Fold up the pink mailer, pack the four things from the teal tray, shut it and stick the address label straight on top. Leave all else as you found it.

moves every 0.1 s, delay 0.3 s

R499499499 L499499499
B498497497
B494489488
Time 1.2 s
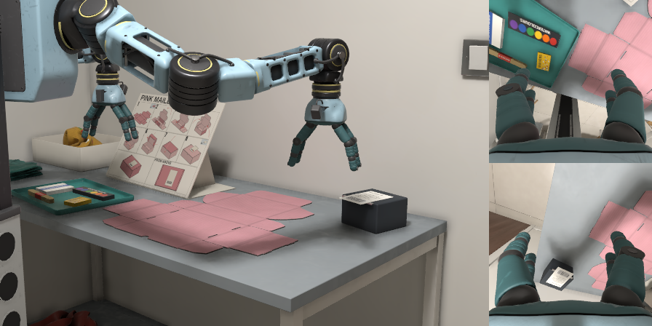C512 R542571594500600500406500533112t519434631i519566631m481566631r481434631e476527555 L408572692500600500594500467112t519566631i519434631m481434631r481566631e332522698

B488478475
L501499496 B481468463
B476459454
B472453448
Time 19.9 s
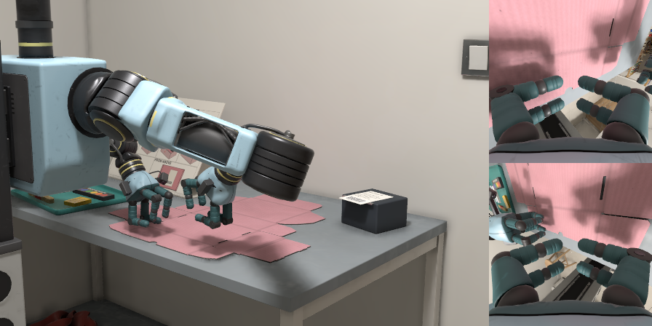C512 R475601599452576543557565449017t519483609i519517609m481516609r481483609e513553500 L449613622547578458558437448017t519517609i519483609m481484609r481516609e349561663

R551507520490500489500 L488482548506500507500
R551508521490500489500 L502493558509501510500
R551510522491500489500 L512502564511501513500
R548513524492500490500 L518508568512500514500e543502513
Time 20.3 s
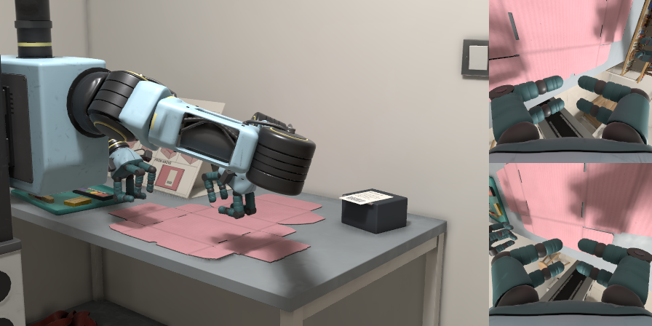C512 R489599602458583537562556445017t519483609i519517609m481516609r481483609e514553505 L439601633548577458557436449017t519517609i519483609m481484609r481516609e336552662

R544516526493500491500 L522512568512500514500
R540521529 L525517564511500511500
R537525531 L529522560509500509500
R533527532499501497500 L534529554
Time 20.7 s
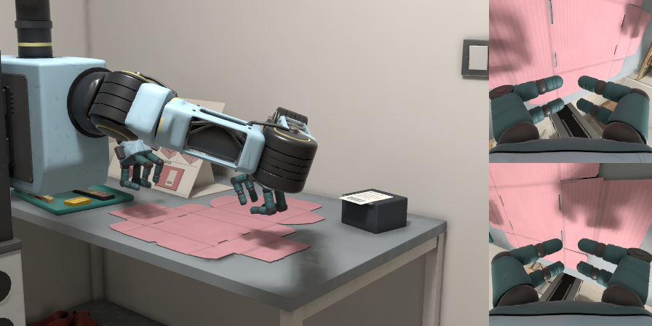C512 R506603609468590528567543440017t519483609i519517609m481516609r481483609e516555518 L441601653537586466564449442017t519517609i519483609m481484609r481516609e344551665

R530527531 L536533549504499503500
R524523526 L533531540
R518519520 L527526530
R511512512 L517517518
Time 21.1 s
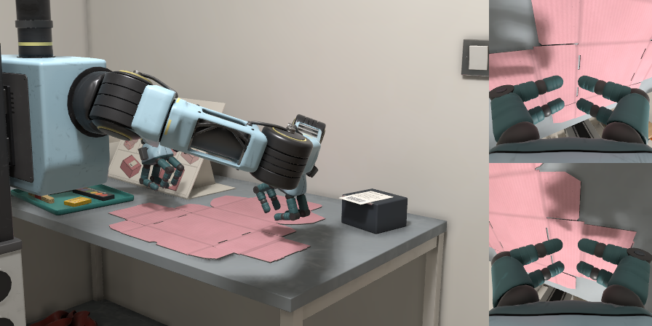C512 R519610619471593523569537438017t519483609i519517609m481516609r481483609e515557532 L450608674527592474569462438017t519517609i519483609m481484609r481516609e361553668

hold
hold
hold
hold
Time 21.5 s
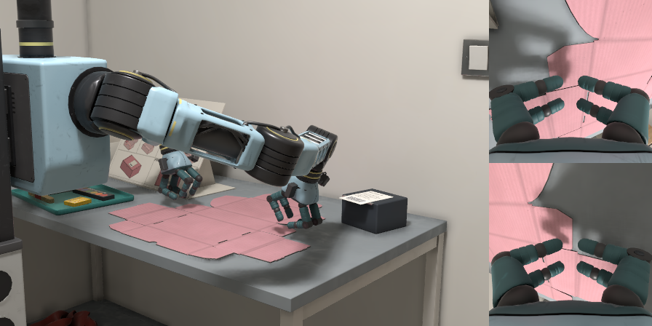C512 R526617627472593523569536438017t519483609i519517609m481516609r481483609e512558543 L459617686526593474570463438017t519517609i519483609m481484609r481516609e376556666

hold
R496506507 L499506506501500500500
R494512514 L498511511
R494514515 L498514512
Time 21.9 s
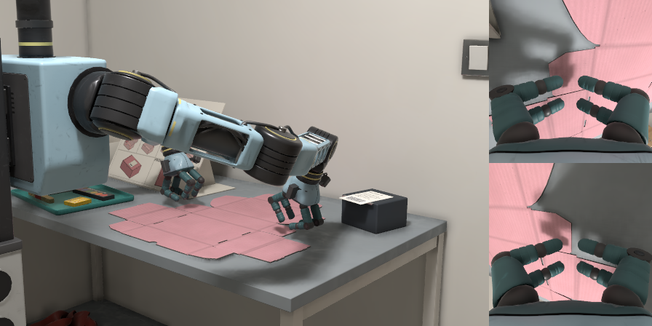C512 R526617627473593524569536438017t519483609i519517609m481516609r481483609e511558544 L460618687527593476570464438017t519517609i519483609m481484609r481516609e377556665

R495513511 L498512508
R497510505 L499510503
R498509501 L499507500
L499505499
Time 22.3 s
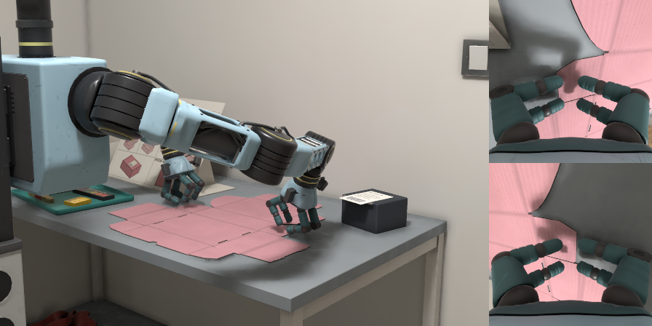C512 R525621631473593524569536438017t519483609i519517609m481516609r481483609e509558548 L460621690526593476570464438017t519517609i519483609m481484609r481516609e379557665

hold
Lm500499501
Rm500501501
Ri500501501 L500502498i500498502m500498502
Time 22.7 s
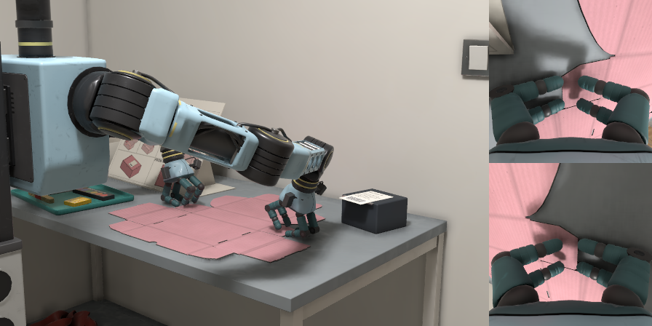C512 R525624632473593524569536438017t519483609i519516608m481516608r481483609e508559550 L460624691527593477570465438016t519517609i519484608m481484608r481516609e381557664

Lm500497502
R499501500i500501502m500502502 Li500498503m500497503
R497501501 L502502496i500497503
R496501502 L503502495m500496503
R495501503i500502502m500502502 L504502494i500497503
R495499503 L504500494499500499500m500497503
R496497503502499501500 L503498495498500498500i500498503
R496494502503499502500 L503496496497500497500m500498503
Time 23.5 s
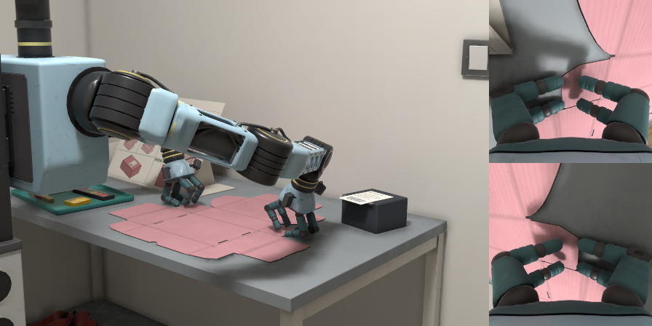C512 R524624633474593524570536437017t519483609i519516609m481516609r481483609e508559551 L460624690526594477570465437016t519517609i519484608m481484608r481516609e381557664

R497492502504500504500 L502493496497500496500
R497489501504500505500i500498500 L502490496496500495500i500501501m500501501
R497486501505500506500i500497499m500497499 L502487496495500494500i500503500
R495484502506500507500i500496498 L502485495494500493500i500504498m500504499
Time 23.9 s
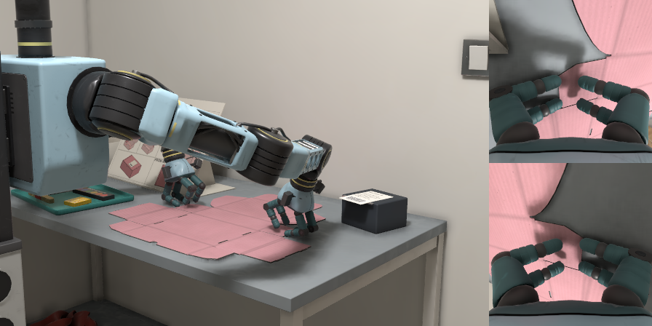C512 R524623633473593525570537438020t519483609i519519610m481519610r481483609e508559550 L461623690528593476569463438020t519517609i519481610m481481610r481516609e381557664

R494482503507500508500i500495498m500495498 L503483494493501492500i500505497m500505498
R492481505508500509500i500495497 L506482492492501491500i500506497m500506497
R490481506509500509500i500494497m500494497 L508480491491500491500i500507496
R490484507508499508500i500494497 L509484490493500492500i500508496m500507497
